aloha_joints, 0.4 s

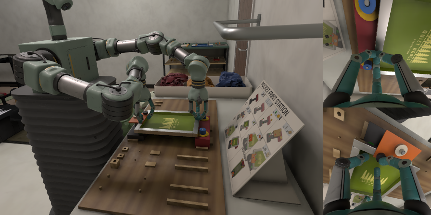R joints 74 15 -80 118 -147 128 150, 373 -7 112, 1 1 -100, 9 100 1, 29, tips 0 -30 147, 11 7 140, -22 13 147. L joints 98 2 -126 52 -83 81 -126, 625 48 97, 0 0 -100, -81 -59 0, 0, tips 0 4 146, 5 -5 146, -5 -5 146. Torso joints 326. Base. Camera 661 -829 521, -21 90 -39, 98 21 -6
[1.710, 0.032, -2.199, 0.901, -1.447, 1.409, -2.197, 0.00, 0.000, 0.004, 0.146, 0.005, -0.005, 0.146, -0.005, -0.005, 0.146, 1.293, 0.258, -1.396, 2.061, -2.571, 2.229, 2.620, 0.21, 0.000, -0.030, 0.147, 0.011, 0.007, 0.140, -0.022, 0.013, 0.147, 0.326, 0.000, 0.000, 0.000]

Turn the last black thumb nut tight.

[1.705, 0.030, -2.200, 0.897, -1.447, 1.408, -2.198, 0.16, 0.000, -0.016, 0.134, -0.019, 0.010, 0.127, 0.019, 0.010, 0.127, 1.416, 0.270, -1.558, 2.052, -2.364, 1.971, 1.798, 0.40, 0.000, -0.027, 0.147, 0.049, 0.028, 0.150, -0.023, 0.013, 0.147, 0.326, 0.000, 0.000, 0.000]
